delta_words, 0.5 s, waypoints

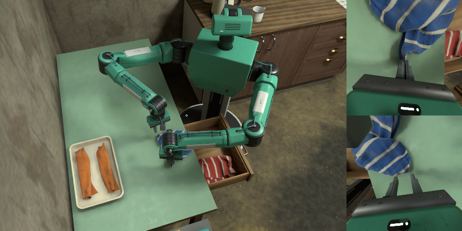R -45 1258 851, 3 100 3, -90 4 -44, 34. L 24 1304 683, 7 100 5, 99 -7 -12, 2. Base. Camera 2139, 2 80 60, 100 -2 0

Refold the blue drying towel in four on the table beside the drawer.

R right 3 down 37 near 29 tipaway 1 cw 3 tipright 2 L right 24 up 13 near 12 tipaway 6 ccw 13 tipleft 4 open 2 B500500500
